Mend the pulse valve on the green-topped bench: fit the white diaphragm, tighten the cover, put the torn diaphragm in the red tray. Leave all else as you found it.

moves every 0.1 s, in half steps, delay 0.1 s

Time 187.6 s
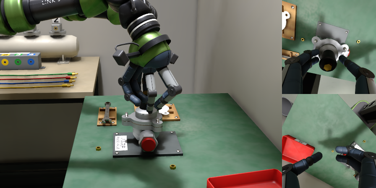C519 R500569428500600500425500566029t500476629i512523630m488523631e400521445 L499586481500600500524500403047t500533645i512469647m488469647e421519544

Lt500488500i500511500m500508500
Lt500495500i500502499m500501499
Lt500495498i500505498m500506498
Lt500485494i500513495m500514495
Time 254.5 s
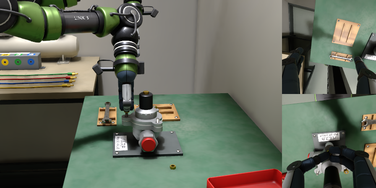C519 R486592481500600500493500600000t500492628i512508631m488507631e416521448 L488566561500600499518499402126t500575645i512426647m488426647e403521554

R496500501
R496500498
R496500495
R499500496
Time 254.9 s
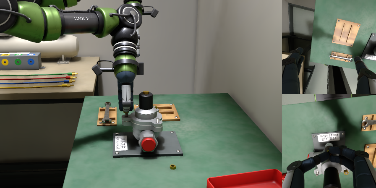C519 R485592481500600500493500600000t500492628i512508631m488507631e416521447 L488566561500600499518499402126t500575645i512426647m488426647e403521554

hold
R502500499
R501500502
hold
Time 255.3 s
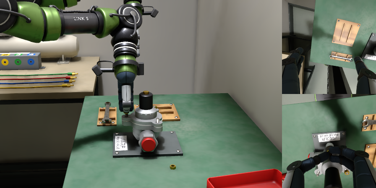C519 R486592480500600500493500600000t500492628i512508631m488507631e416521448 L488566561500600499518499402126t500575645i512426647m488426647e403521554

R497500503
hold
R494500500
R496500498
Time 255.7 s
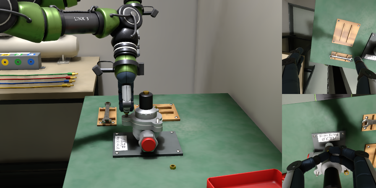C519 R486592481500600500493500600000t500492628i512508631m488507631e416521448 L488566561500600499518499402126t500575645i512426647m488426647e403521554

R497500497
hold
R500500497
hold
R500500500
R498500501
R498502501
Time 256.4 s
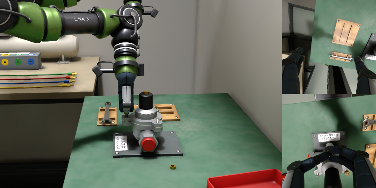C519 R486592481500600500493500600000t500492628i512508631m488507631e416521448 L488566561500600499518499402126t500575645i512426647m488426647e403521554

R497504500
R497506500
R497506500
hold
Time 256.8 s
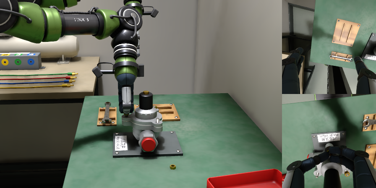C519 R486593481500600500493500600000t500492628i512508631m488507631e416521448 L488566561500600499518499402126t500575645i512426647m488426647e403521554

R499502498t500505497i500496498m500497498
R497502500t500500501i500500501m500499500
Rt500498500i500502500m500502500
Rt500497500i500503500m500503500
Rt500495500i500505500m500505500
Rt500490501i500508500m500509500
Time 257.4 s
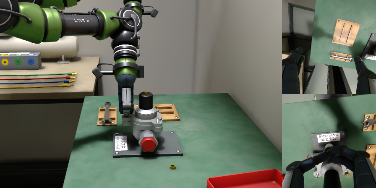C519 R486594481500600500493500600003t500490628i512511631m488510631e416521448 L488566561500600499518499402126t500575645i512426647m488426647e403521554

Rt500488501i500508500m500508500
Rt500492501
Rt500497501
Ri500501499
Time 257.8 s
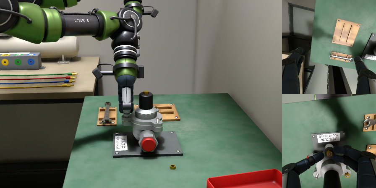C519 R486594481500600500493500600021t500480630i512518631m488518631e416521448 L488566561500600499518499402126t500575645i512426647m488426647e403521554

R499494498t500501500
R499486498
R499470498
R499454498
R497454500
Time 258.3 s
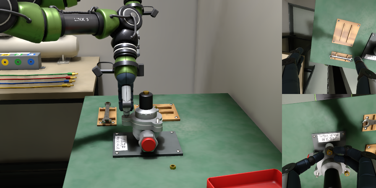C519 R486591481500600500493500600020t500480629i512518630m488518631e415521447 L488566561500600499518499402126t500575645i512426647m488426647e403521554

R497470500
hold
R499496498
hold
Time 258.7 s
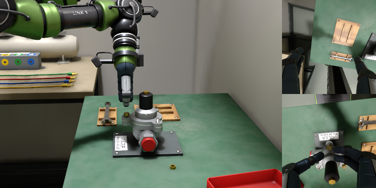C519 R485586481500600500493500600020t500480629i512518630m488518631e415521447 L488566561500600499518499402126t500575645i512426647m488426647e403521554

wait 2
R497486500507500486500t500496500i500504500m500505499
R496470498513500473500t500488500i500513500m500513499
R496452498515500468500t500480510i500520510m500521510
R497440497512498474500t500478515i500524516m500524516
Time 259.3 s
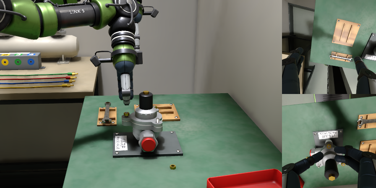C519 R486583481509599505493496600034t500474630i512525631m488525631e409521443 L489566561500600499518499402126t500575645i512426647m488426647e403521554

R506444498504492489500t500476514i500525514m500525514
R513458497495482504500t500474508i500528507m500527507
R516474497488472513500t500470503i500528502m500528502
R513484497486466517500t500480501i500518501m500518501
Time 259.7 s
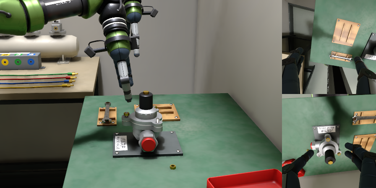C519 R487575480514599508487494599096t500443646i512557647m488557647e409521442 L488566561500600499518499402126t500575645i512426647m488426647e403521554

R510490496486462520500t500489500i500511500m500511500
R509494495487460519500t500495499i500505500m500505500
R509494495492460512500
R509494495497460505500i500501500
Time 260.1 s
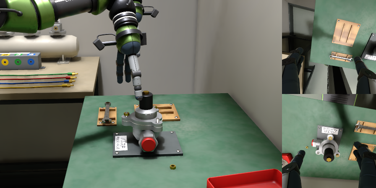C519 R489573480502600501465500594126t500426646i512574647m488574647e412521445 L489566561500600499518499402126t500575645i512426647m488426647e403521554

R509496495498460501500
R509496495500460500500
R510498494500460500500
R512498492500460500500
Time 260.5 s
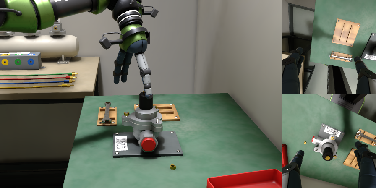C519 R491573479500600500444500583126t500425645i512574647m488574647e410521444 L488566561500600499518499402126t500575645i512426647m488426647e403521554

R512498492499460498500
R510498494499460498500
R512498495502460499500
R512496495502460499500
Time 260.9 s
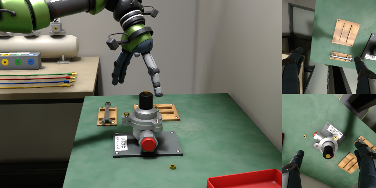C519 R493573478500600500426500567126t500425645i512574647m488574647e408521442 L488566561500600499518499402126t500575645i512426647m488426647e403521554

R513496494502460499500
R510496494499460498500
R510498494499460498500
R510498494500460500500
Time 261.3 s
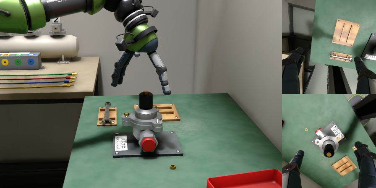C519 R496572477500600500412500548126t500425645i512574647m488574647e406521441 L488566561500600499518499402126t500575645i512426647m488426647e403521554

R512498495502460499500
R513498494502460499500
R512498492502460499500
R510498494500460500500
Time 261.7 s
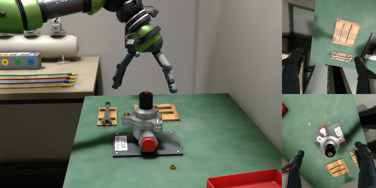C519 R498572476500600501403500525126t500425645i512574647m488574647e404521441 L488566561500600499518499402126t500575645i512426647m488426647e403521554

R509498495499466498500
R506502495499472498500
R503522495
R501550492500492500500
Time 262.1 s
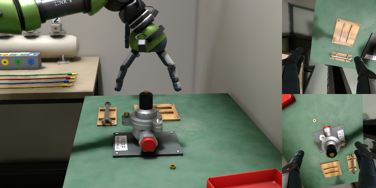C519 R500572476501600500400501506126t500425645i512574647m488574647e403521441 L488566561500600499518499402126t500575645i512426647m488426647e403521554

R499578490
R498592489
R496582493
R497560497
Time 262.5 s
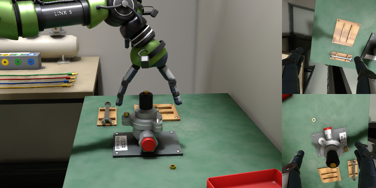C519 R500585474500600500400500504126t500425645i512574647m488574647e403521441 L488566561500600499518499402126t500575645i512426647m488426647e403521554

R497538500
R499524498
hold
R499504498
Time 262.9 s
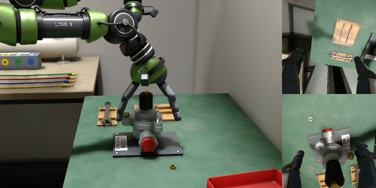C519 R500592474500600500400500504126t500425645i512574647m488574647e404521441 L488566561500600499518499402126t500575645i512426647m488426647e403521554

hold
hold
R511500498
R521502497
R522502504
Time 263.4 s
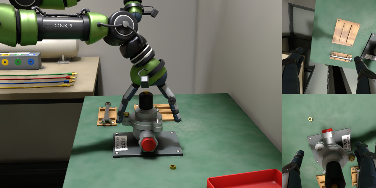C519 R501592474500600500400500504126t500425645i512574647m488574647e405521442 L488566561500600499518499402126t500575645i512426647m488426647e403521554

R513500512
R504500520m500498500
R501498526m500496501
R501500528m500494502
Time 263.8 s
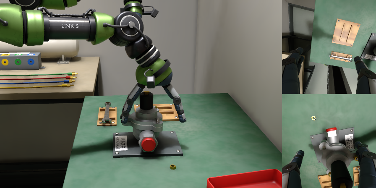C519 R503593475500600500400500503126t500425645i512574647m488579645e408521443 L488566561500600500518500402126t500575645i512426647m488426647e403521554

R502500530m500491503
R504498529m500488505
R504498526m500486506
R504498523m500485506
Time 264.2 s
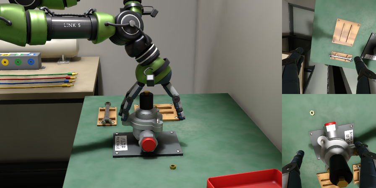C519 R503593480500600500400500503126t500425645i512574647m488581643e409521443 L488566561500600499518499402126t500575645i512426647m488426647e403521554

R503500524m500485506
R501502526m500487505
R504500529i500494502m500488504
R505498530i500491504
